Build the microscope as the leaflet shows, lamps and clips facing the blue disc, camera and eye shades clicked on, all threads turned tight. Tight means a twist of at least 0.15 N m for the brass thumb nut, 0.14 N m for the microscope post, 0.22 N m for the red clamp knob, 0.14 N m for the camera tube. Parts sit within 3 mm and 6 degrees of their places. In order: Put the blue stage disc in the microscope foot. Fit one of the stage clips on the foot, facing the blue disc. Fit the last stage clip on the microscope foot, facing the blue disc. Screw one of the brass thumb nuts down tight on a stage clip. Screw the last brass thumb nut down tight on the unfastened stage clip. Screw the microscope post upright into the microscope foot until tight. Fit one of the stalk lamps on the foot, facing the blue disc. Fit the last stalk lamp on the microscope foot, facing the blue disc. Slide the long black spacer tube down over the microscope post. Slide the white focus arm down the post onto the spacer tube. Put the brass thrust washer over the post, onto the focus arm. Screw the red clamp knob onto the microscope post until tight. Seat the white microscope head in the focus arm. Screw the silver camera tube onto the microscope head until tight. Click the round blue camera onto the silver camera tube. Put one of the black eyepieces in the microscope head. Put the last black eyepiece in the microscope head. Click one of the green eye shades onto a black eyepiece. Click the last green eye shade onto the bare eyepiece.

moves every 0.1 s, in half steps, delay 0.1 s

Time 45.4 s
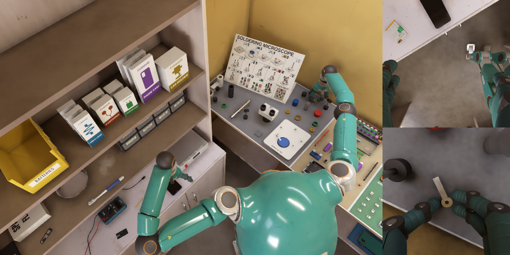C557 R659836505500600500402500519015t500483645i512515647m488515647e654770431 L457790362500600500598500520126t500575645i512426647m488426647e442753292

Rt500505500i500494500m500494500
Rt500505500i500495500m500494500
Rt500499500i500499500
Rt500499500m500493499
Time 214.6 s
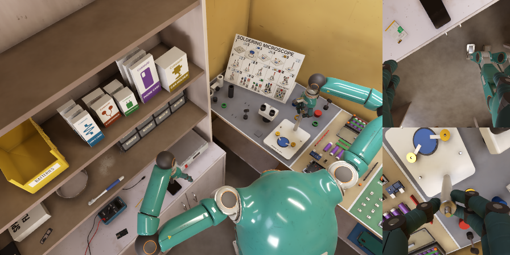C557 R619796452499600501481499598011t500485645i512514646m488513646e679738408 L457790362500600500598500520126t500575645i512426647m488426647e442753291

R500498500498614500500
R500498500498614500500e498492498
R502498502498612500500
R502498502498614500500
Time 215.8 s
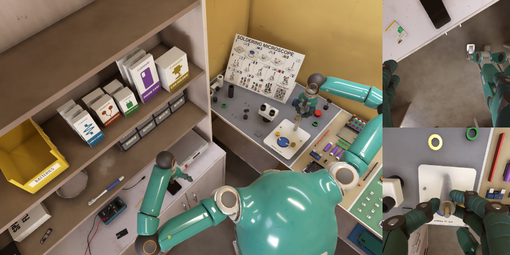C557 R618796453499600500571500430010t500485645i512513646m488512646e677733407 L457790362500600500598500520126t500575645i512426647m488426647e442753291

R504498500498614500500
R504498500498614500500
R504498498498612500500e496488496
R504498498498614500500
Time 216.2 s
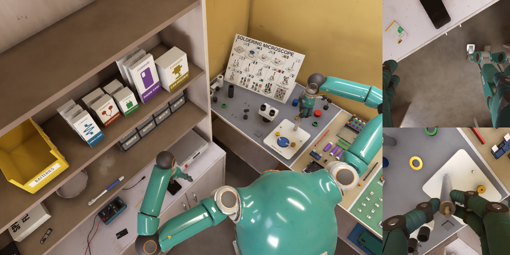C557 R618796453500600500495500400010t500485645i512513646m488512646e676732406 L457790362500600500598500520126t500575645i512426647m488426647e442753292

R504498498498614500500
R504498498500614500500
R504498498500614500500e497486494
R504498498498610500500
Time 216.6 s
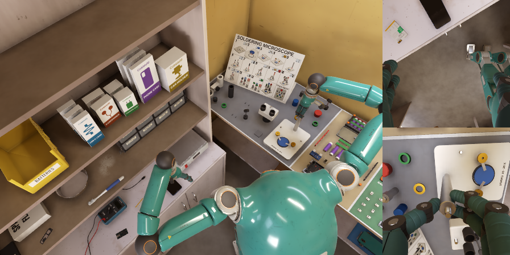C557 R619796453499600500422500437010t500485645i512513646m488512646e676730406 L457790362500600500598500520126t500575645i512426647m488426647e442753292

R502498498498580500500
R502498498500550500500
R502498498500536500500
R502498498500534500500
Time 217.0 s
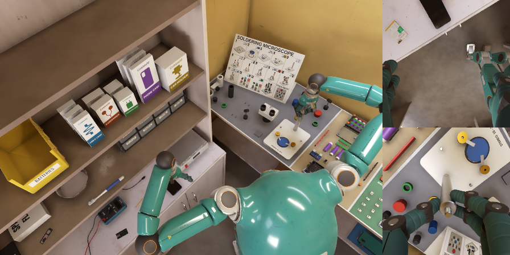C557 R619796453499600500400499493010t500485645i512513646m488512646e675728405 L457790362500600500598500520126t500575645i512426647m488426647e442753291

R502498498500534498500
R502498498500534498500
R502498498500534500500
R502498498500530500500
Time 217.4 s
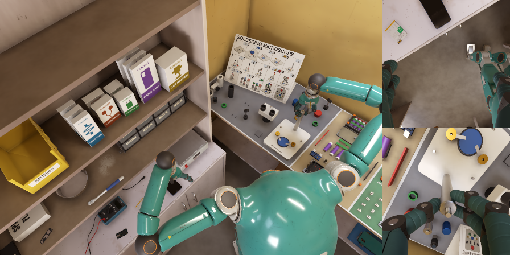C557 R619796453500600501402500519010t500485645i512513646m488512646e675727405 L457790362500600500598500520126t500575645i512426647m488426647e442753291

R502498500498518500500e496492498
hold
hold
hold
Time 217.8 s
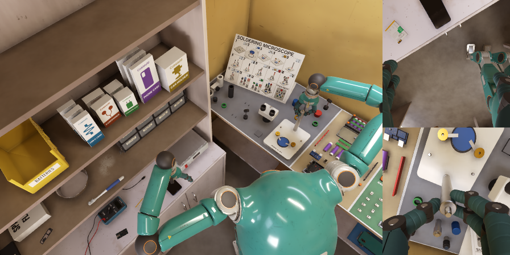C557 R619796452499600500406499534010t500485645i512513646m488512646e675727404 L457790362500600500598500520126t500575645i512426647m488426647e442753292

Rt500521489i500484493m500483493
R502498500500496498500t500507497i500494498m500494498
R502498500500490498500t500499500i500501500m500501500
R502498500500484500500t500498500i500502500m500502500
R502498500500474500500t500497500i500502500m500503500
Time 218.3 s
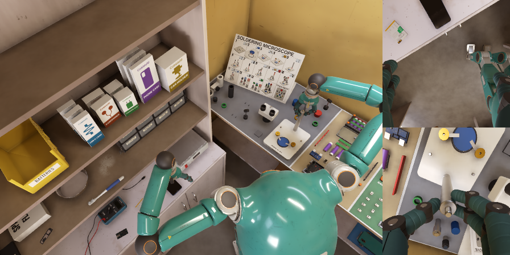C557 R619796452500600500405500531013t500484645i512515647m488514647e675727405 L457790362500600500598500520126t500575645i512426647m488426647e442753291

R500500500500462500500t500496500i500503500m500503500
R500500500502438500500t500496500i500504499m500506499
R500500500502416500500m500506499
R500498500500406500500i500502500m500504500e502504502
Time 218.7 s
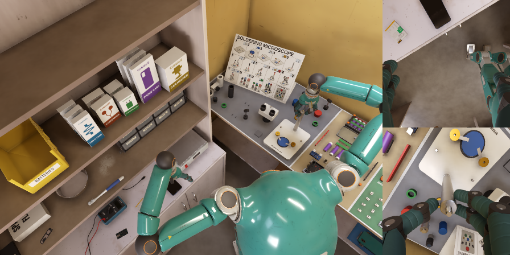C557 R619796453499600500400499501021t500480645i512519647m488518647e675728405 L457790362500600500598500520126t500575645i512426647m488426647e442753292

R500498500500404500500t500499500m500501500
R498498502502404500500
R500502500502404500500
R500500500502404500500e500504502
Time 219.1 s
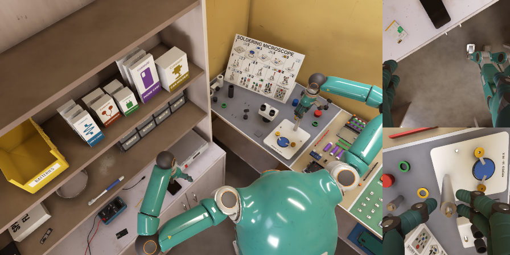C557 R619796453499600500424500436025t500479645i512521647m488521647e676729405 L457790362500600500598500520126t500575645i512426647m488426647e442753291

R498500500500402500500
R498500500500404500500
R498500500502410500500
R500500500502442500500
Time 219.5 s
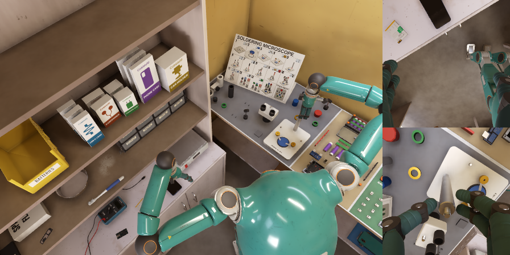C557 R619796453499600500485500401026t500478645i512521647m488521646e676731406 L457790362500600500598500520126t500575645i512426647m488426647e442753291

R500500500
hold
hold
R498502502500502500500t500504500i500495500m500495500
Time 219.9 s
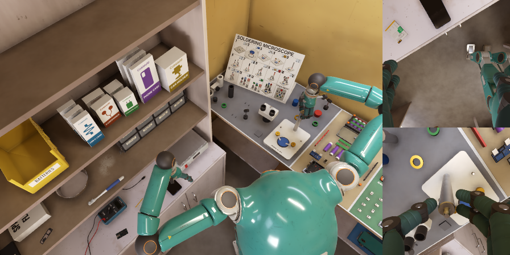C557 R619796453499600500511500401026t500478645i512521647m488521646e677732406 L457790362500600500598500520126t500575645i512426647m488426647e442753291

R498502502500504498500
R500502500500508498500t500504500i500495500m500495500
R500500500500514500500t500504500i500495500m500495500
R500500500500524500500t500504500i500495500m500495500e496494500
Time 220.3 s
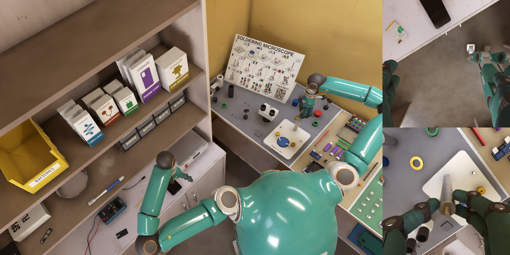C557 R619796453500600500506500400017t500482645i512516647m488516647e676732407 L457790362500600500598500520126t500575645i512426647m488426647e442753291

R500500500500534500500t500499500i500495500m500499500
R500500500500536500500t500509496i500493497m500492497
R502500500500538500500t500520491i500486493m500485493
R500500502500538500500t500521490i500486493m500485493
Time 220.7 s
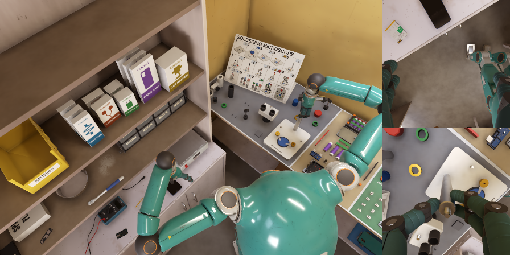C557 R619796453500600500482500402013t500484645i512513647m488514646e676731407 L457790362500600500598500520126t500575645i512426647m488426647e442753291

R500498500500538500500t500520491i500486494m500485494
R500498500500538500500i500485494m500484494
R500498500500538500500t500520490e496490498
R500498500500536500500i500484493m500483493
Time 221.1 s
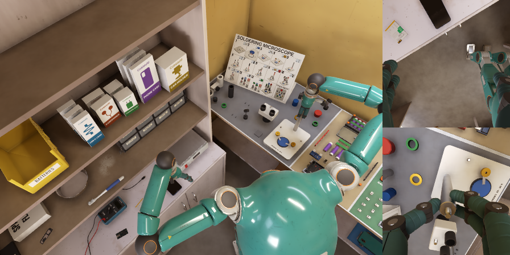C557 R619796453500600500455500411011t500485645i512513646m488514646e676731406 L457790362500600500598500520126t500575645i512426647m488426647e442753291

R500498500500538500500t500522489i500483492m500482492
R500498500500538500500t500525487i500481491m500480491
R500498500500536500500t500526486i500479490m500478490
R500498500500528500500
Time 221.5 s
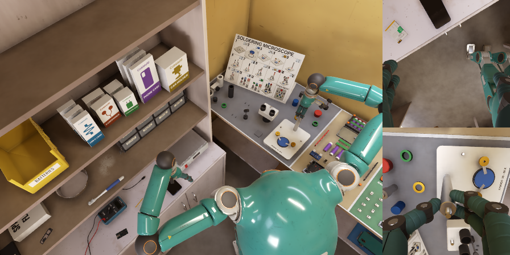C557 R619796453500600500432500427011t500485644i512513646m488514646e675729406 L457790362500600500598500520126t500575645i512426647m488426647e442753291

R500498500500518500500
R500498500500514500500
R500498500500514500500
R500500500500498500500
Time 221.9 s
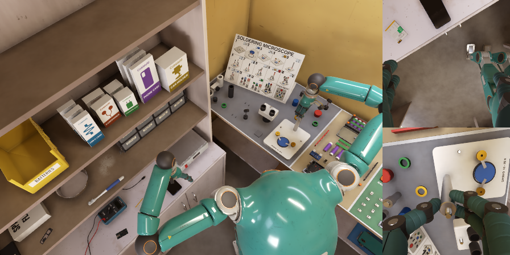C557 R619796453500600500423500437011t500485644i512512646m488514646e675729406 L457790362500600500598500520126t500575645i512426647m488426647e442753291

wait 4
Rt500521489i500484493m500482492
Rt500508497i500494498m500493498
Rt500499500i500501500m500501500
Rt500498500i500502500m500502500
Rt500497500i500503500m500503500
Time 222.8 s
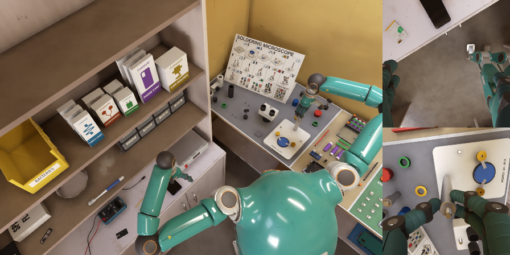C557 R619796453500600500424500435013t500484645i512513646m488515647e676730406 L457790362500600500598500520126t500575645i512426647m488426647e442753291

Rt500497500i500504500m500504500
Rt500489500i500513500m500511500
Rt500491501i500514500
Ri500509500m500507500
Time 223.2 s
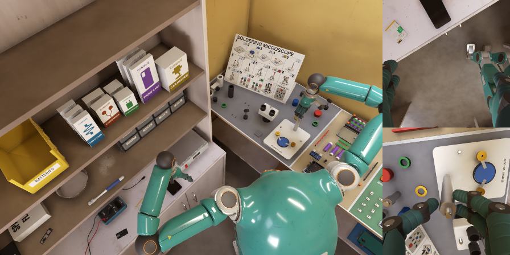C557 R619796453500600500424500435023t500479645i512519646m488520647e676730406 L457790362500600500598500520126t500575645i512426647m488426647e442753291

Rt500498500i500503500m500502500
hold
Ri500499500
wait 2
R500498500
R500480500
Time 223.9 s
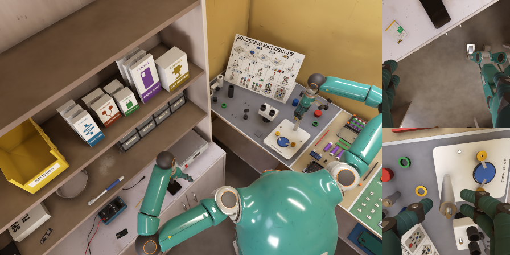C557 R619796453500600500424500435037t500473645i512527647m488527647e676730406 L457790362500600500598500520126t500575645i512426647m488426647e442753291

R498458500
R487446505500498500500
R473444511500494500500
R443464524500476500500
